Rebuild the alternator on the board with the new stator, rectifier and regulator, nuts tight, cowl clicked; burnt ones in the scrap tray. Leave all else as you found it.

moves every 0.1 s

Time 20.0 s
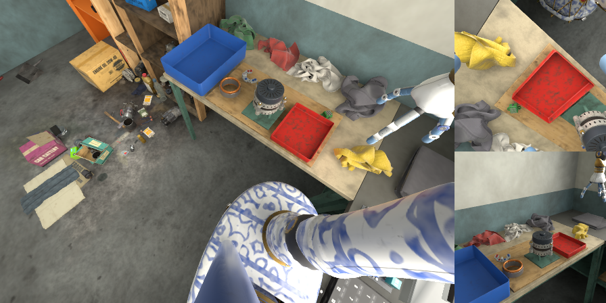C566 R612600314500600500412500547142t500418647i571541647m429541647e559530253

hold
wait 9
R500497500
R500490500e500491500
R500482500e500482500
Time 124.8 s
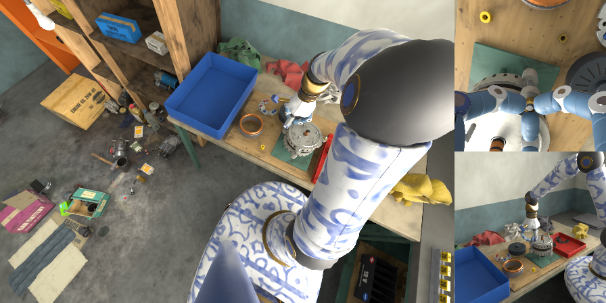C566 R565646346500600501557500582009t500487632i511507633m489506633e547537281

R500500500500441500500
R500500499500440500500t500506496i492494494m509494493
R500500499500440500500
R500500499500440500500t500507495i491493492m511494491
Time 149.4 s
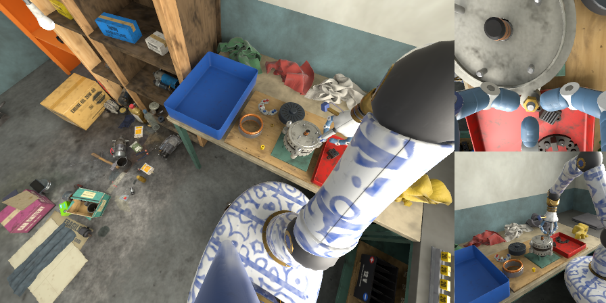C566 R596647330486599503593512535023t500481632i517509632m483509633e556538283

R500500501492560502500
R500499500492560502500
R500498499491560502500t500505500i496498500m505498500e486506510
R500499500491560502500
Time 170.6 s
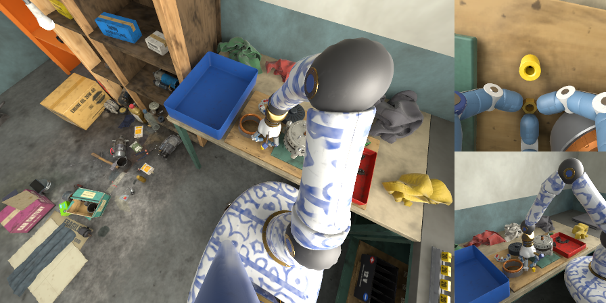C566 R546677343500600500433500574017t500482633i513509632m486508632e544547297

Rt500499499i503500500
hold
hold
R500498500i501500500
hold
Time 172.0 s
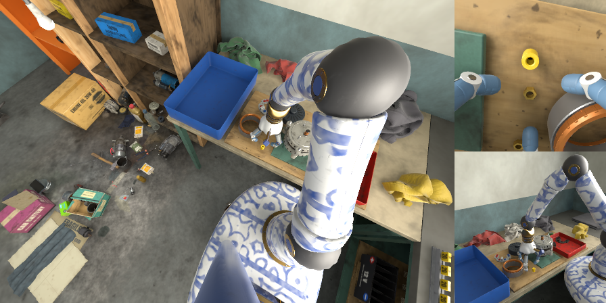C566 R546671343500600500433500574073t500457645i539523645m461523645e544544293

R500483500t500483502i515508502m485509502
R500482500500501500500t500481500i515509500m484509500
R500481500500502500500t500481499i515509499m484509499
R500480500t500483500i515509499m484509499
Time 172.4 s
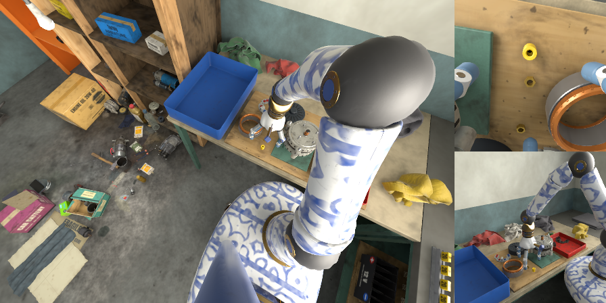C566 R546663343500600500435500576118t500433647i558533647m442534647e545541288

R500479500500502500500t500487500i511506500
R501478500500502500500
R501478500500502500500t500498500i502501500
R502478500500502500500
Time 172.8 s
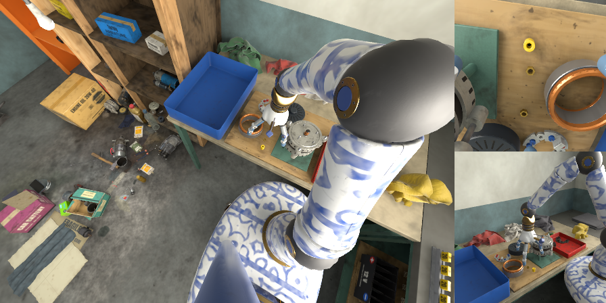C566 R546654343500600501437499578142t500420647i569540647m431540646e546537282

R503478499499503500500
R505479498
R507480498500502500500
R510481497500502500500
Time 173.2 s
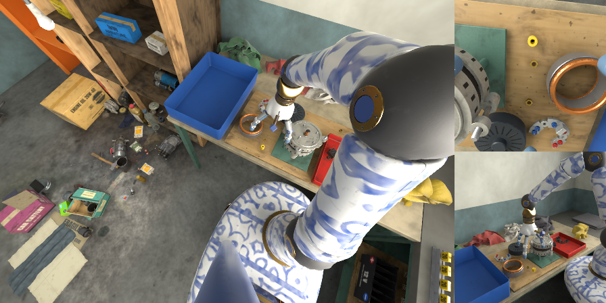C566 R548645342500600500440500580142t500420647i569540647m431540646e547535276

R512482497500502500500
R515485496500502500500
R517487495500502500500
R519490495500502500500
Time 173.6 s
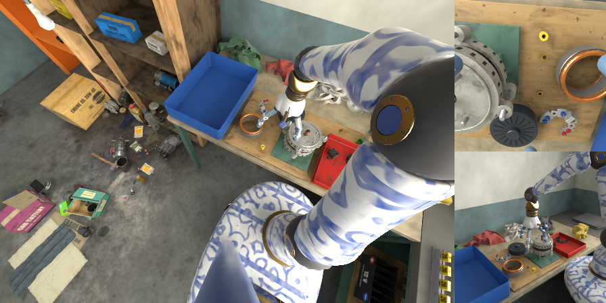C566 R554638341500600501442499581142t500420647i569540647m431540646e549533271

R520492494499503500500
R519495494
R519497495500502499500
R519499495500502499500
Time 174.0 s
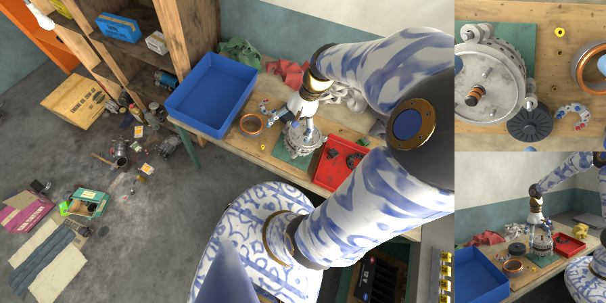C566 R562636338500600500445500583142t500420647i569540647m431540646e551532269

R518500495500502500500
R516500495
R515500495500501500500
R514501496
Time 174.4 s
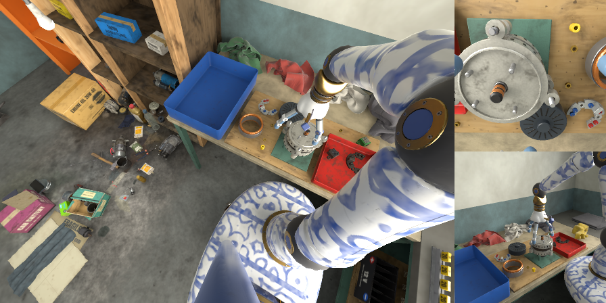C566 R569636336500600500447500585142t500420647i569540647m431540646e553532268

R513501496500501499500
R512501497
R511501497500501500500
R510501498
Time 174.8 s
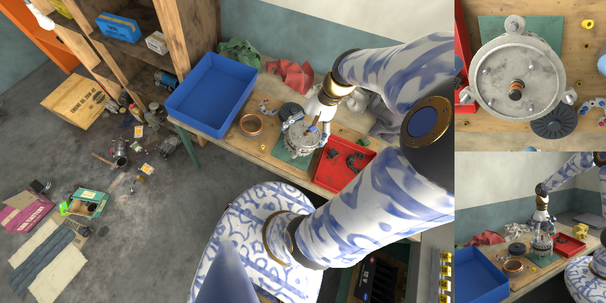C566 R575636335500600500448500585142t500420647i569540647m431540646e554532268

R509500498
R508500498
R506500498
R504500498
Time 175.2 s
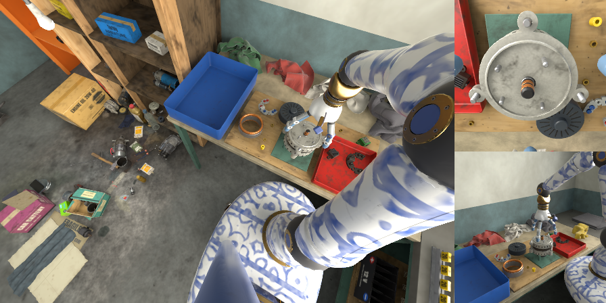C566 R578637334500600500448500585142t500420647i569540647m431540646e555532268

hold
R500500500
hold
R500502500
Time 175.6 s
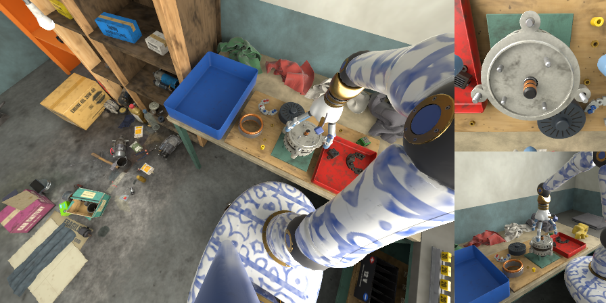C566 R578637334500600500448500585142t500420647i569540647m431540646e555532268

R499512499e496502508
R498523499
R498526500
R500523500t500503500i498499500m503498501
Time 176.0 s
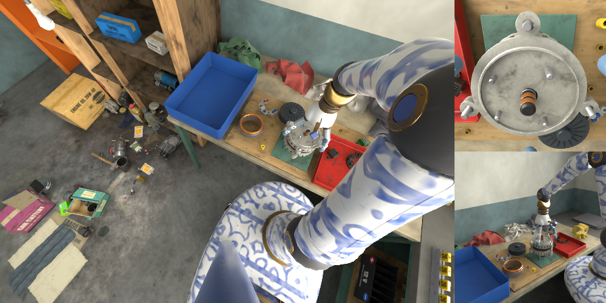C566 R578644334500600500448500585142t500420647i569540647m431540646e554534273

R500515499t500508500i493496500m508495501
R500507500t500511500i490494500m511494500
Rt500510500i490494500m510494500
Rt500507500i496498500m503498500
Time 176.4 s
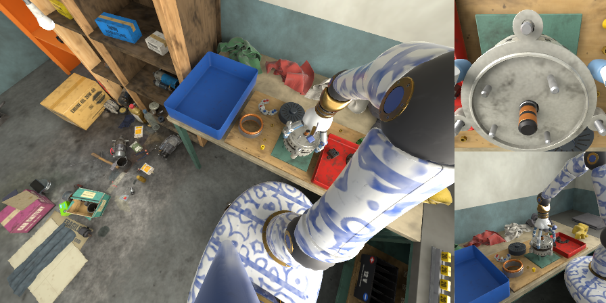C566 R578649334500600500448500585122t500430647i559534647m440535647e554535276

Rt500495500m501499500
Rt500503502i488493502m513492502
Rt500515503i476486501m525485501
Rt500524502i467481499m533481499
hold
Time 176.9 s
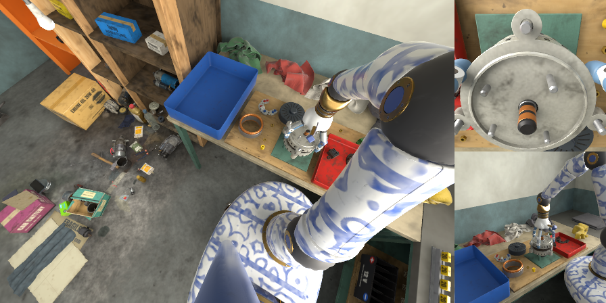C566 R578649334500600500448500585119t500431648i557532647m442534647e554535276

R500499499m533481499
R500493499
R500486500i469483498
R500477500
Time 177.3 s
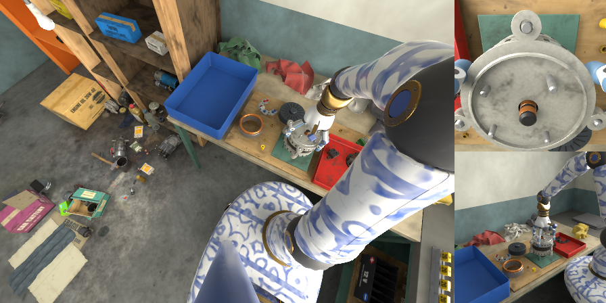C566 R578645334500600500448500585119t500431648i557532647m442534647e554534274

R500471500
R501471500
R500475500
R500485500
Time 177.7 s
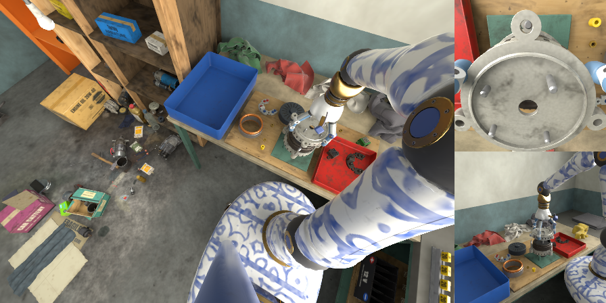C566 R578634334500600500448500585119t500431648i557532647m442534647e554532267

hold
hold
hold
R509495508500499500500i469484498m533480498
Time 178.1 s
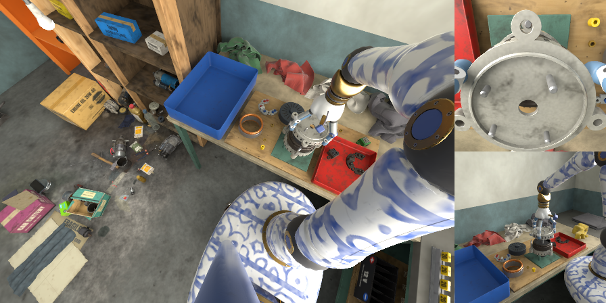C566 R578634334500600500448500585119t500431648i557532647m442534647e554532267

R520491518500496500500
R530493527500489500500
R534496532500483500500
R537499534500479500500
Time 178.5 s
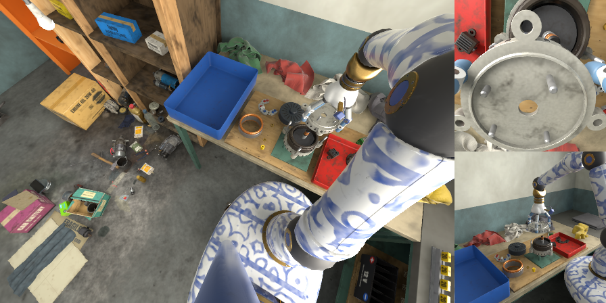C566 R591632346500600500433500574119t500431648i557532647m442534647e557535278

R537501534500477500500
R537506533501477500500
R536511532501477500500
R532521530501477499500
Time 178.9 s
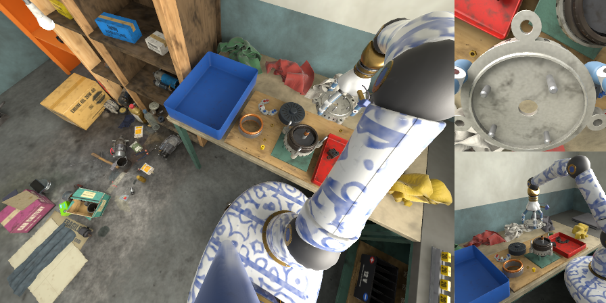C566 R606635360499600499412500547119t500431648i556532647m442534647e566545293

R527530525501477499500
R519539518501477500500i468485498m533479498e517525523
R512545511501477500500
R505548505502478499500t500521502m532480499
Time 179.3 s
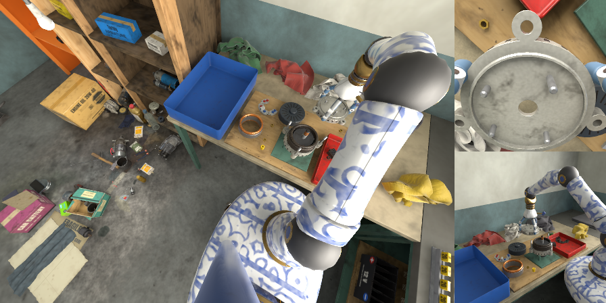C566 R613653367499600499401499516119t500431648i556533647m441534647e574556304

R501547501501481499500
R499541499501487500500
R499534499501492500500
R499524499
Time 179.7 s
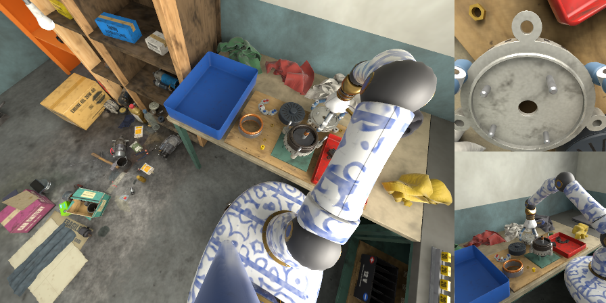C566 R613670367499600500400499498119t500431648i556533647m441534647e578563308

R499517500t500516502i477488500m525485501
Rt500505501i492496501m509495501
R500501499t500499500i501500500m499500500
Rt500499500i501501500m499500500
Rt500499500i501501500m499500500
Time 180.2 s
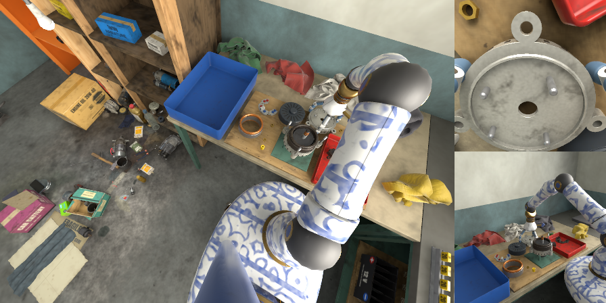C566 R613673367500600500400500498123t500429648i557534647m439535646e579565309

R500500500500499500500t500498500i502501500m499501500
Rt500495500i506503501m496502501
Rt500491499i510505500m492505500
Rt500494499m494504500
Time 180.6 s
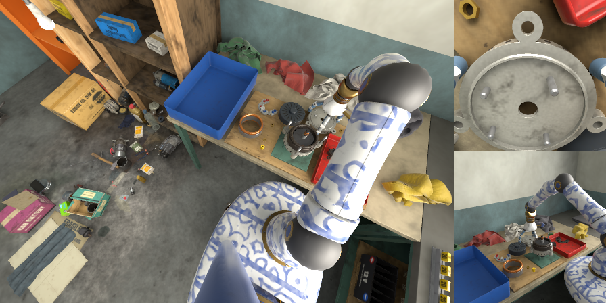C566 R613673367500600500400500497136t500423647i564537648m434538647e579565309

Ri505502499
hold
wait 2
R500499500
R500498500
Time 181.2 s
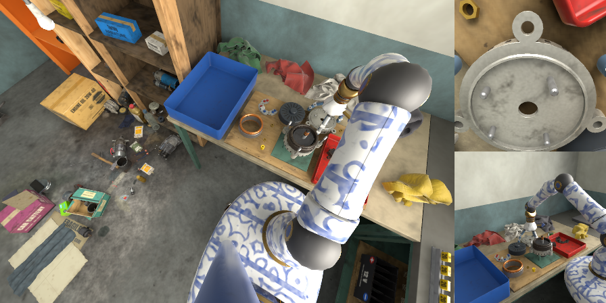C566 R613673367500600500400500497142t500420646i569539647m431540647e579565309

R500497500
R500497500
hold
hold
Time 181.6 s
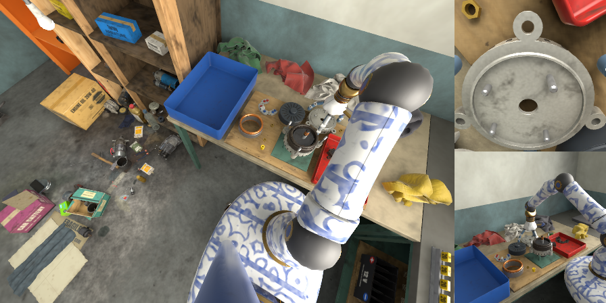C566 R613672367500600500400500497142t500420646i569539647m431540647e579564309

hold
R500488500
R500475500500501500500
R500462499500503500500e491484490
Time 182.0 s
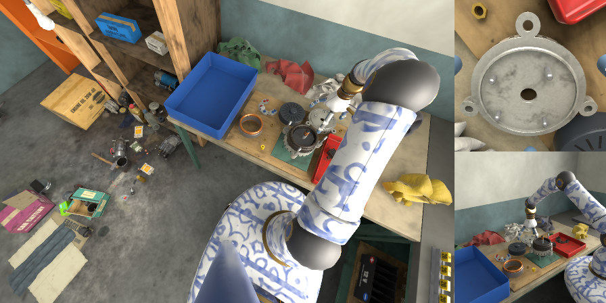C566 R613665367500600501400500498142t500420646i569539647m431540647e578562307

R498453498500505500500e488481488
R492447494499510500500
R486446487499515500500t500504500i498499500m503499500
R477453478500519500500t500506500i496498500m504497500
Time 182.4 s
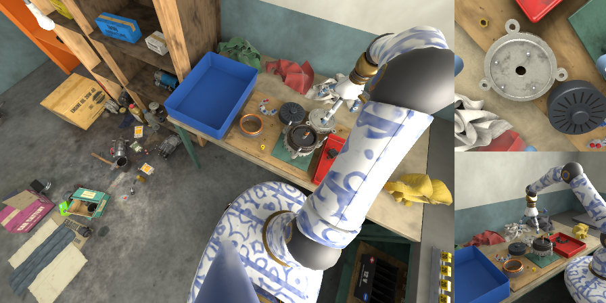C566 R609644363500600501401500515140t500422647i568539647m432539647e572552300

R468462470500520500500t500505500i496498500m504497500
R461474464499520501500t500502501i496498501m504498501
R457484461499520501500t500510502i487493503m514493503
R457493460499520501500t500500501i499499500m502499500
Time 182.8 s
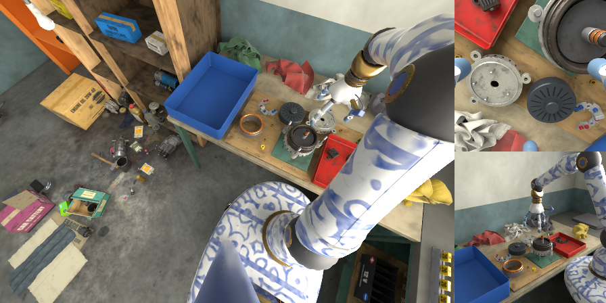C566 R593634348500600502410499543120t500430648i559534649m442534649e561538283

R458499460498518500500t500507501i489494501m511493501
R464508466498515500500t500496498i506503498m494503498
R471516474499513501500
R482521484499508501500m492505498
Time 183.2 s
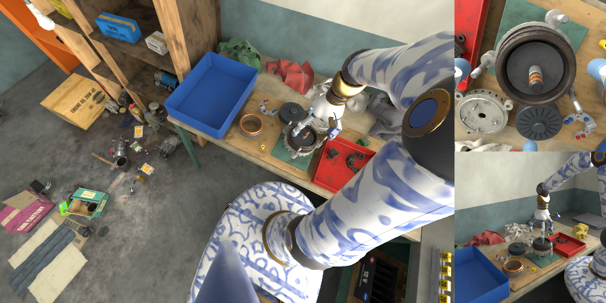C566 R579638335500600501421500562127t500427647i562535647m438535647e556533270

R491521491i503502499
R497513497500501500500
hold
hold
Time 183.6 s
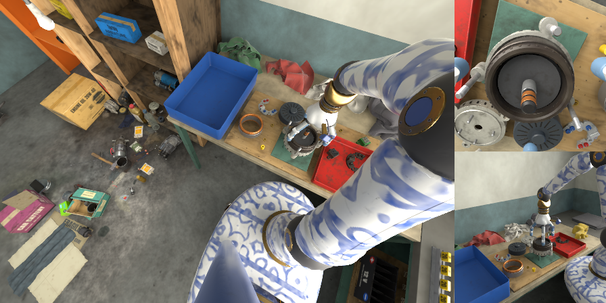C566 R578642334500600501422500563131t500427646i564537647m436537646e555533271

R500500500
R500502500
R501510500499500501500
R501517500
R501520500
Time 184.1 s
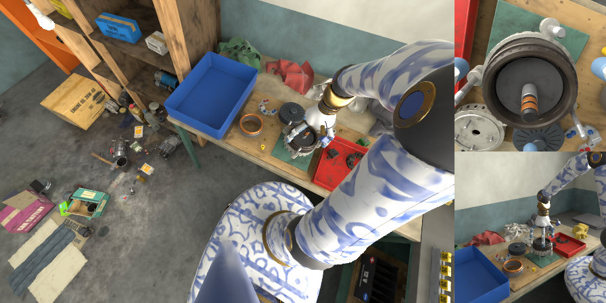C566 R578646334499600500422500563131t500427646i564537647m436537646e556534274

R500517499t500505500i498499500m503498500
R500511500t500511500i493496500m508495500
R500506500t500513500i490494500m511494500
Ri490494500m511494500
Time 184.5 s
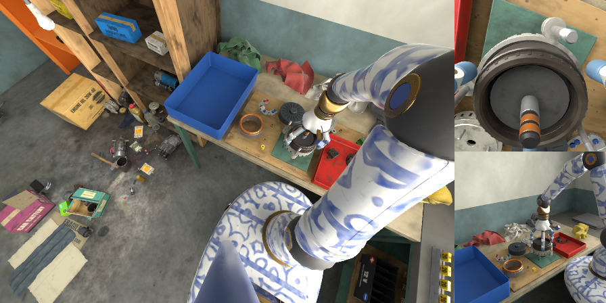C566 R578652334499600500422500563114t500437646i557533647m444533646e556535277

Ri491495500m505497500
Rt500491500i500501500m500500501
Rt500501502i490494501m512493501
Rt500513501i478487499m524486499
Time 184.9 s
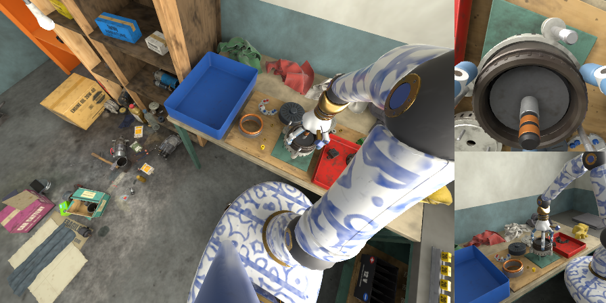C566 R578652334499600500422500563107t500437648i553530647m447530647e556535277

R500500500500499500500t500523500i468482496m533481495
hold
hold
hold
R501498500m532484496
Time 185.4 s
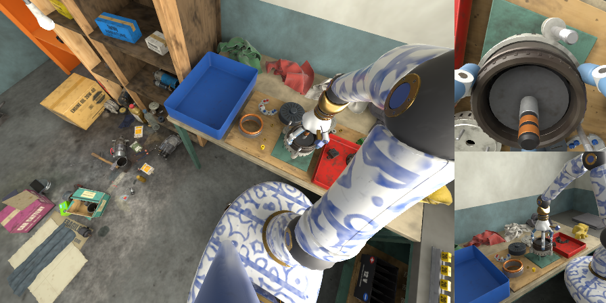C566 R578652334499600500422500562104t500439647i552528647m448529647e556535277

R501492500
R500484500
R500475500
R500466500
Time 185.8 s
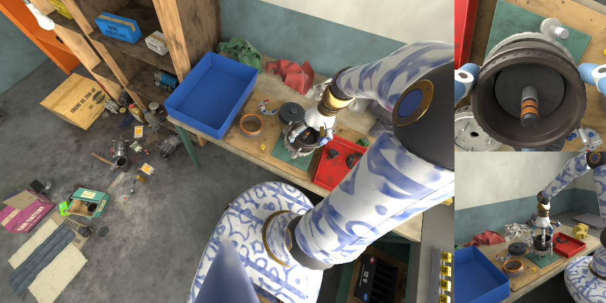C566 R578645334499600500422500562104t500438647i552528647m448529647e556534274

R500464500
R500465500
R500469500
R500473500
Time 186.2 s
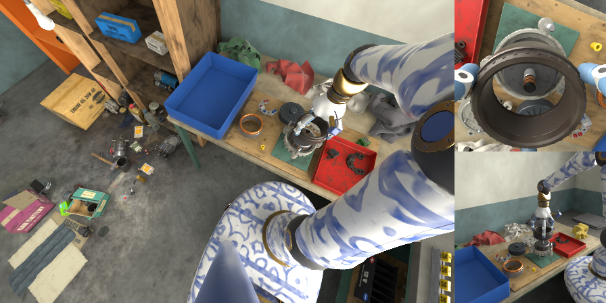C566 R578632334499600500422500562104t500438647i552528647m448529647e555532266

R500483500
Ri468486496
hold
hold
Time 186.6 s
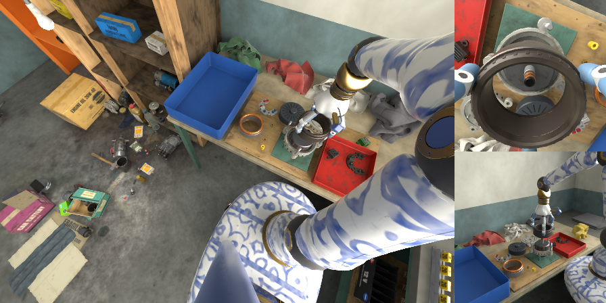C566 R578629334499600500422500562104t500438648i552528647m448529647e555531264

R511494490500501500500m533485496
R523491479500503500500
R535492469500505500500
R541497465500506500500
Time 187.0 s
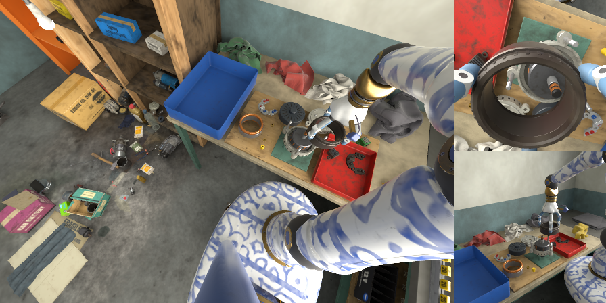C566 R589628324499600500425499566104t500439647i552528647m448529647e556530260

R543501463500508500500
R543504462500509499500
R542510463499509499500
R539518465499508500500
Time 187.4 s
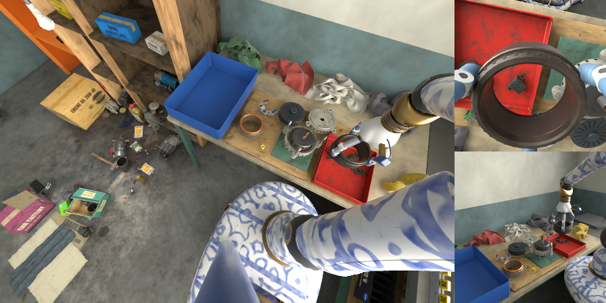C566 R607632309499600500434499575104t500439647i552528647m448529647e559530256

R533530471499509500500
R525540477500509499500e513506528
R515548486500508499500e515510536
R507550494499507499500e518514538
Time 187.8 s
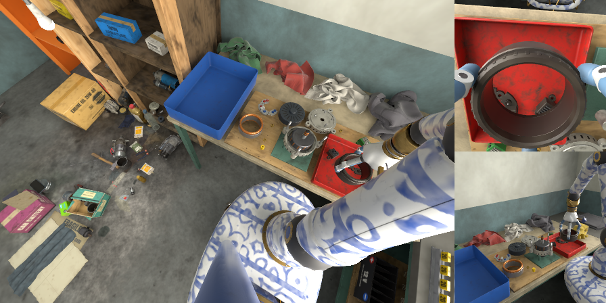C566 R616651301499600500443499582104t500439647i552528647m448529647e565533267

R503547497499506499500
R500539499500504499500
R499528500
R499520500t500515500i475489498m525489498
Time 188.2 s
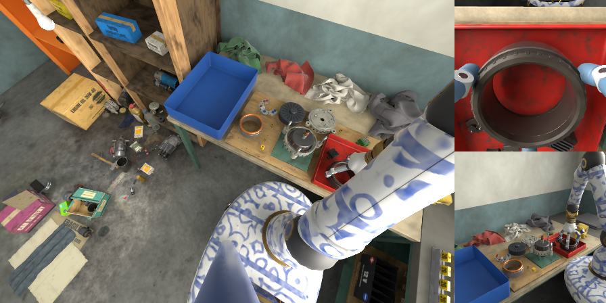C566 R617667301499600500447500585104t500439647i552528647m448529647e572539279

R499509500t500505500i492496500m509496500
Rt500499500i501500500m499500500
Rt500499500i501501500m499500500
R500500500t500498500i501501500m499501500
Rt500498500i501501500m499501500
Rt500494500i504503500m496503500
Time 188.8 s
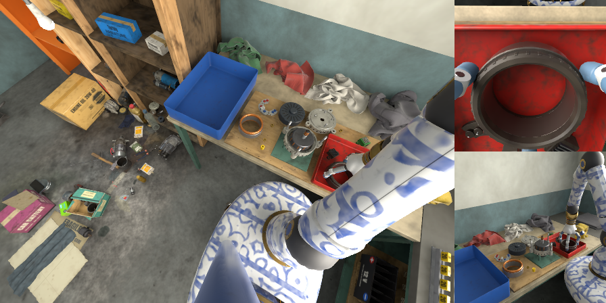C566 R617668301500600500447500585110t500436647i555530647m445530647e574540281

Rt500490499i509506500m491506500
Ri508506500
hold
Rt500499500
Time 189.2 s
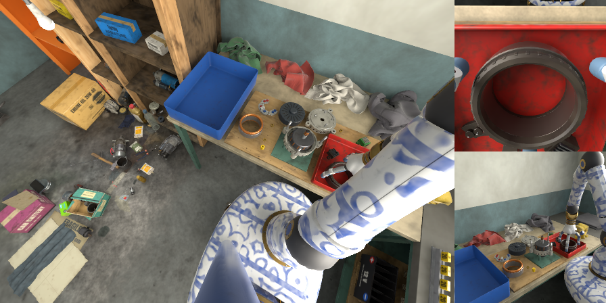C566 R617668301500600500447500585130t500426646i563536647m437536647e574540281

Rm499501500
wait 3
R500499500
hold
R500497500
